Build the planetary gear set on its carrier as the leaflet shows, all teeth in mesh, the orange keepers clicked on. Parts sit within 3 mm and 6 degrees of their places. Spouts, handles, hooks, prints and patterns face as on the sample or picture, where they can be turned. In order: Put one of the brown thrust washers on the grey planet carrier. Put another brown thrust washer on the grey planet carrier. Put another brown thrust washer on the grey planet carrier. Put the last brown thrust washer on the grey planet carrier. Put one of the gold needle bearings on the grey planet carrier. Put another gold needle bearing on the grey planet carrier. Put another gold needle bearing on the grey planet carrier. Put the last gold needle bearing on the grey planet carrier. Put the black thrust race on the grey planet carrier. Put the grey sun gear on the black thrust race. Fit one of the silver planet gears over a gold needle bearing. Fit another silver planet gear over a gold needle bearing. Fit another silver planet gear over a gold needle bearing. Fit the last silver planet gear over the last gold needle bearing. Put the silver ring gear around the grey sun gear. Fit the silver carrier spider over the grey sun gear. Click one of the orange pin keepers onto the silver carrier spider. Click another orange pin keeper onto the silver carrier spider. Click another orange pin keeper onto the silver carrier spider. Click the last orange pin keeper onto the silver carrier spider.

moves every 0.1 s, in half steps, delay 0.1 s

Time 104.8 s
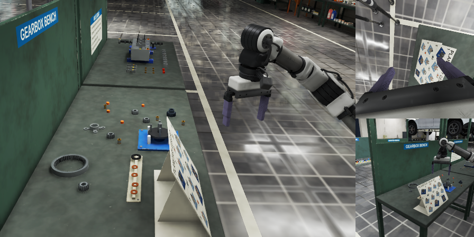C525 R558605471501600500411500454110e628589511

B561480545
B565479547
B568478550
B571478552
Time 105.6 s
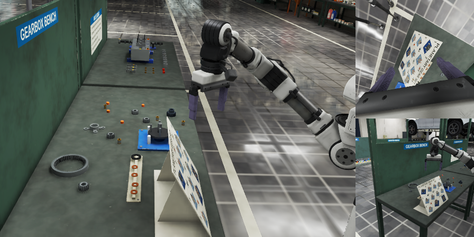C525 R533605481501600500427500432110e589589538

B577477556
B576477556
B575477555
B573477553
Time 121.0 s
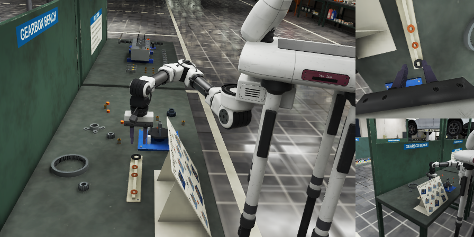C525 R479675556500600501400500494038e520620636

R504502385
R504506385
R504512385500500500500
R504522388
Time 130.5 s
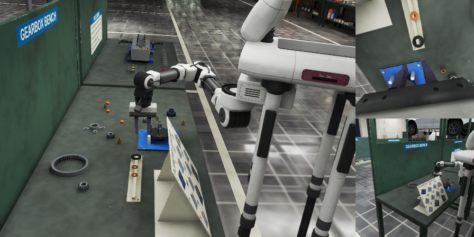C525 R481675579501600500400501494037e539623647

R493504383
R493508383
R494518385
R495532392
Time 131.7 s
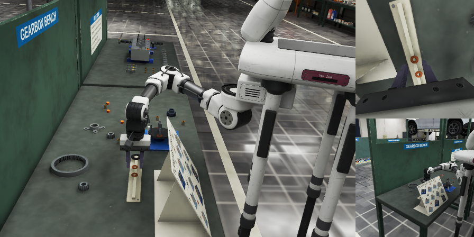C525 R478690537501600500400501494037e505624623

hold
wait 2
R500518500
R502536499e494524499
R502542499
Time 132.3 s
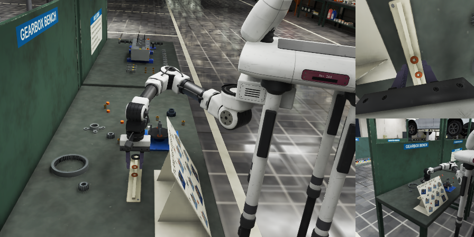C525 R478691537501600500400501494037e505625623

R502536499
R501524502
R502514499
R500506500
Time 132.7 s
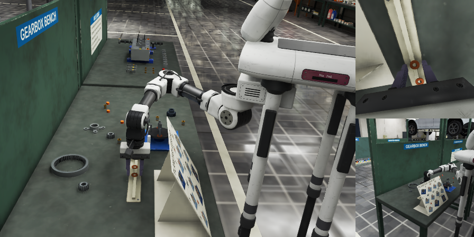C525 R478698537501600500400501494037e504629623

hold
hold
R500500500500500500481
hold
hold
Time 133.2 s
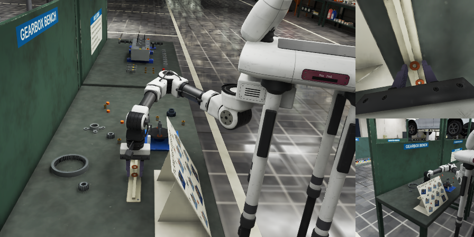C525 R478699537501600500400501494037e504630623

hold
hold
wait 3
R500480500
R501456502500502500500
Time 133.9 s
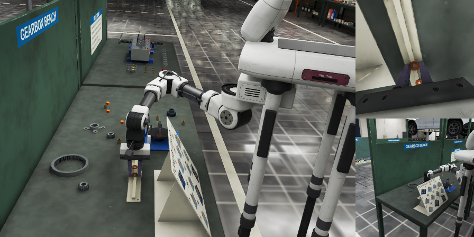C525 R478699537501600500400501494024e504630623

R501424512500508500500
R503408528500514500500
R507412557500522500500
R511430582502528499500
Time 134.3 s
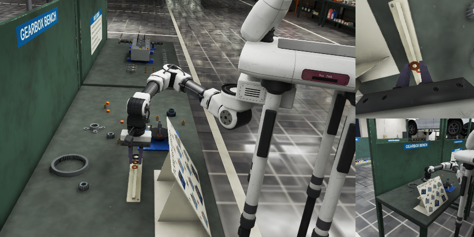C525 R479684541501600500400501501024e507623625

R512454603502532499500
R513470612500532500500
R516486615500532500500
R514492617500532500500
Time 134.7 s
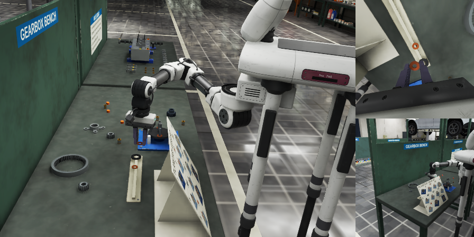C525 R481675561500600500402501522024e523618638

R514498617502532499500e600512551
R514500617502532499500e599514544
R516502615502532499500e596516536
R514500617500532500500e595510527
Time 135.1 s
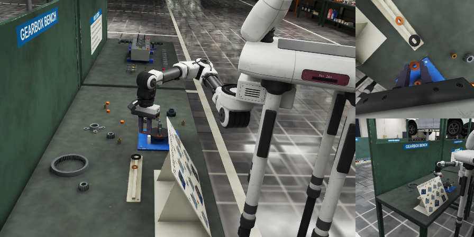C525 R484675584501600500410501543024e544620648

R514500617500532500500
R514502614500530500500
R514504604502526499500
R511506586502520499500
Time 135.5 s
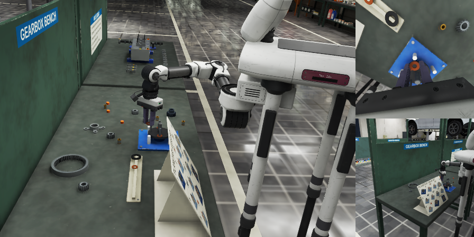C525 R487675607501600499421501561024e562622653

R506512555
R503516528
R502516509
R501510502
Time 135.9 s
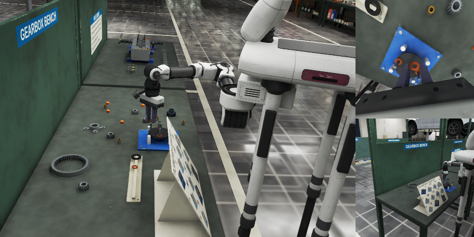C525 R488677617501600499425501566024e570624654

R499506498
hold
hold
R500500500
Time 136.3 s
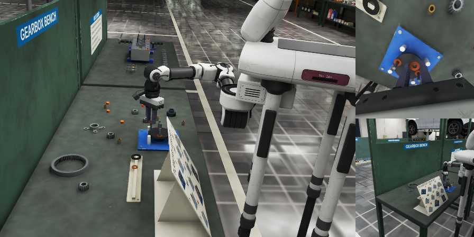C525 R488678617501600500425501566024e570624654

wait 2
R500504500
R501508502
R503514500
R503518500
R500528500
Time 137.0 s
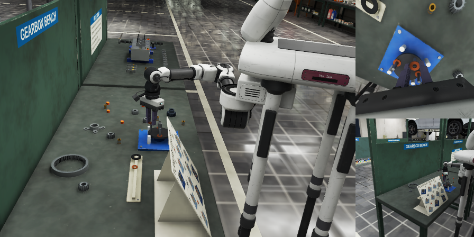C525 R488680617501600499425501566024e570625654

R500538500
R500542500
R500538500
R500528500
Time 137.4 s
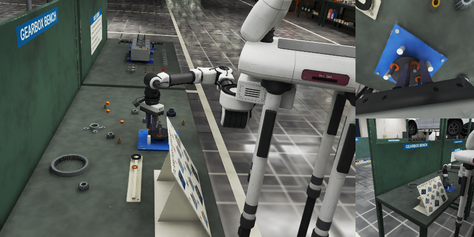C525 R488688617501600500425501566024e570628655

R500518500
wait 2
R500504500500500500510
R500504500500500500505
hold
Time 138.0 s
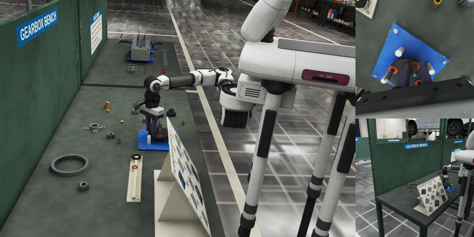C525 R488690617501600500425501566024e570630655

hold
hold
hold
hold
hold
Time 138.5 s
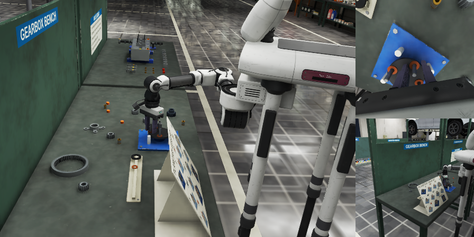C525 R488690617501600500425501566034e570630655

hold
hold
R500500500
R500482500
R499460496
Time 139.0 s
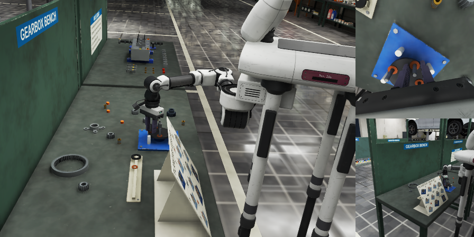C525 R488690617501600500425501566029e570630655

R498432484
R495422466500494500500
R487440432500482500500
R482470404500468500508
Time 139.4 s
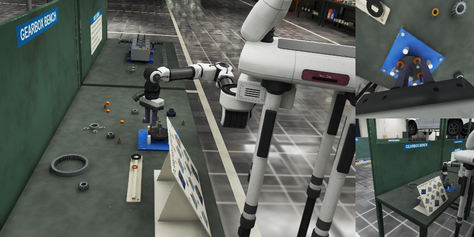C525 R488677613501600500423501564029e569624654

R478492387500462500500
R479498384500460500500
R480502383500460500500e401502476
R479502384499460498500
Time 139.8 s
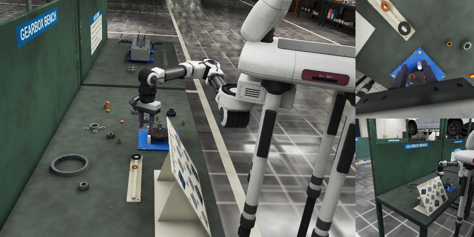C525 R484675590501600500410500543037e553621651

R479506384499460498500
R480510385498460501500
R481520387498460501500
R480530393498462501500
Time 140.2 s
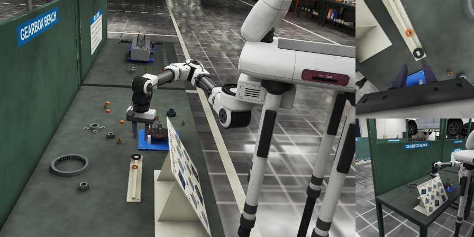C525 R480677568501600501401501516037e532621644

R483546413500468500500
R488556440500476500500
R495550469498486501500
R499536488
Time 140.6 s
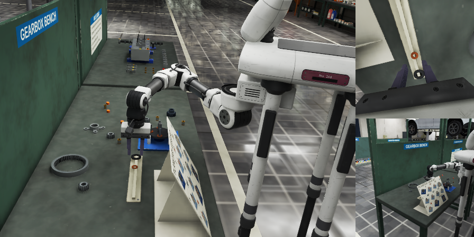C525 R477686552501600501400501496037e516624634

R500522500
R500512500500500500500
R500506500
hold
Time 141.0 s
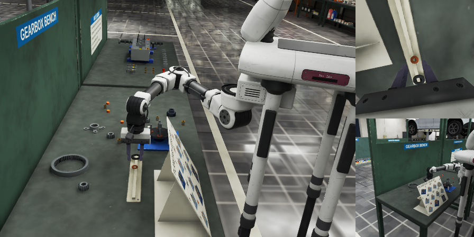C525 R477690551501600500400501494037e514627633

hold
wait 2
R501518502
R501536502
R501542502
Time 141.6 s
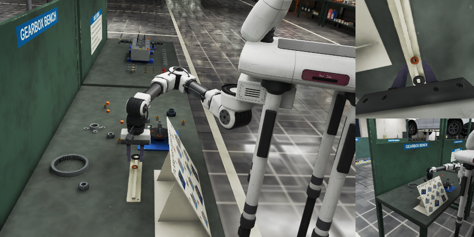C525 R477692551501600500400501494037e514627633

R500536500
R499524498
R500514500
hold
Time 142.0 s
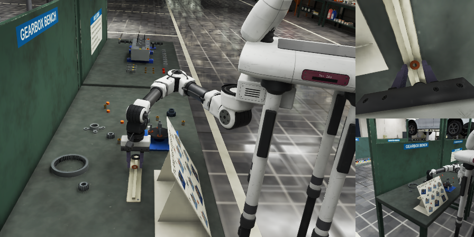C525 R477699551501600500400501494037e514631633

R500502500
hold
R500500500500500500481
R500500500
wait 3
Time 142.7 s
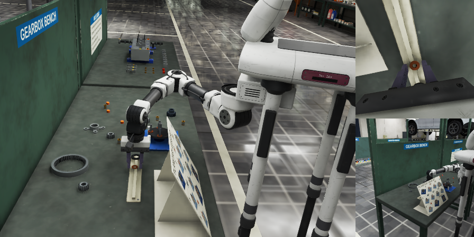C525 R477699551501600500400501494029e514631633

hold
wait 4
R500482500
R501458502500502500500
R503428508500506500500
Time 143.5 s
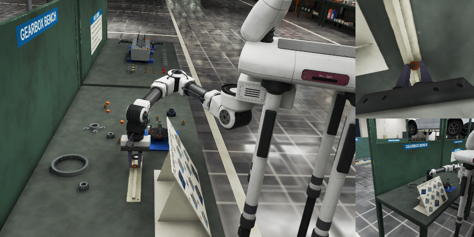C525 R477697551501600500400501494024e514631633

R509412518500512500500
R519412543500522500500
R530426565499528498500
R540450585499532498500e592482554
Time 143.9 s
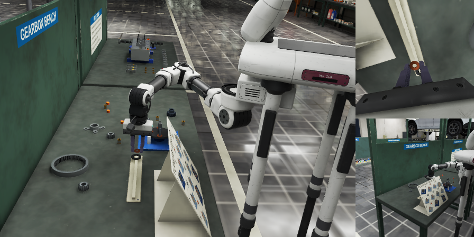C525 R479681557500600500400500505024e519622636

R543468595500532500500e603496556
R546486600502534499500
R548494602502534499500
R548500602502534499500
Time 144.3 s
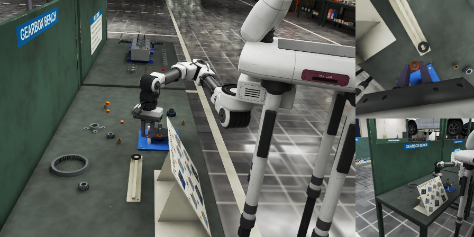C525 R488675576500600500404501528024e539621647

R549500603500532500500
R549500603500532500500
R548500602500532500500
R549500600502532499500
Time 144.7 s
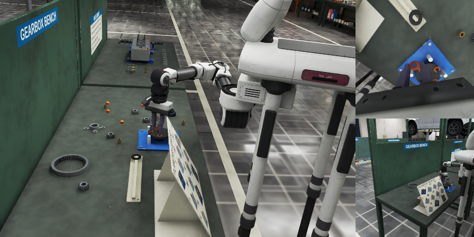C525 R498675596500600499413500549024e564623653

R550502598502532499500
R546504586502526499500
R538506569500518500500
R524512542
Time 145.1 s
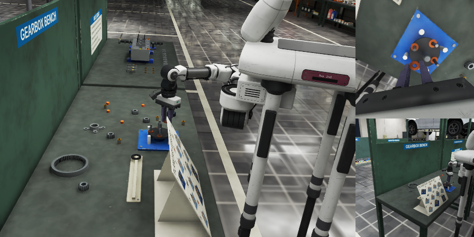C525 R507675614500600500424501565024e586625653

R510516520
R501516504
R498510501
R500506500
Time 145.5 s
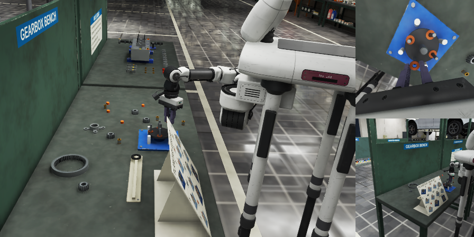C525 R509678618500600499425501566024e593628652

hold
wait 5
R500504500
R500508500
R500514500
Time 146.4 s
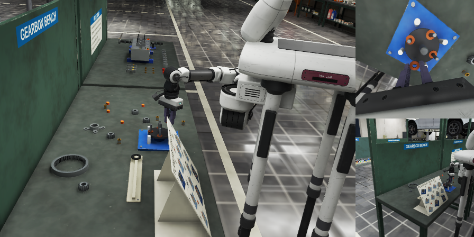C525 R509679618500600500425500566024e593628652

R500518500
R500528500
R500538500
R502544499
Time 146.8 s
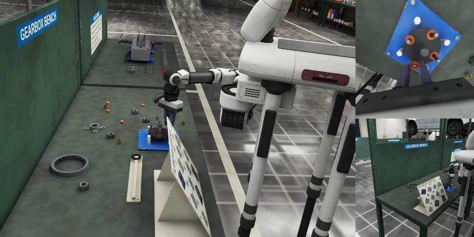C525 R509682618500600500425500566025e593630652

R502540499
R500528500
R500516500
hold
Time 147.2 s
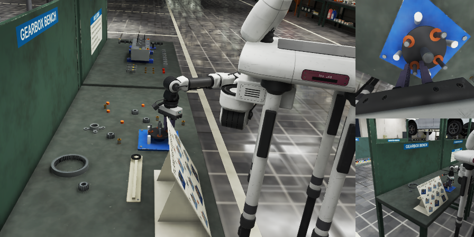C525 R509690618500600500425500566024e593633653

R500504500
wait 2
R500504500500502500510
R500504500500502500505
hold
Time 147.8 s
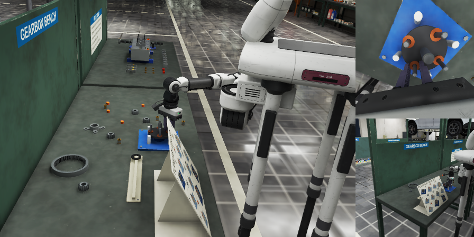C525 R509690618500600499426501567024e593634653

hold
hold
hold
hold
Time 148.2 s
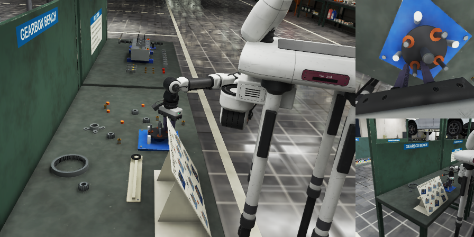C525 R509690618500600499426500567029e593634653

hold
R500492500
R500472500
R503446508
R509424523e514470492
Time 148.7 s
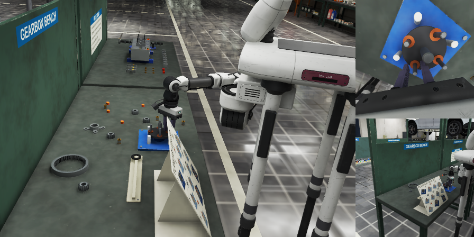C525 R509688618500600499426501567029e593633653

R520428550e533478488
R532456581e554494482
R542484604499500498503e560510480
R543496612
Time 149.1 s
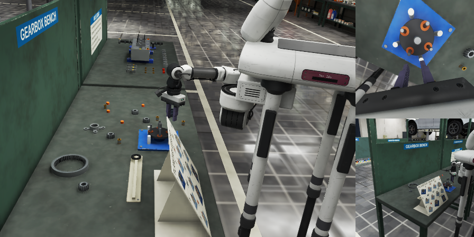C525 R513676627500600499426500567029e600629650

R543500612
R543504612
R544512610e537482480
R542524608502500499500e530480483
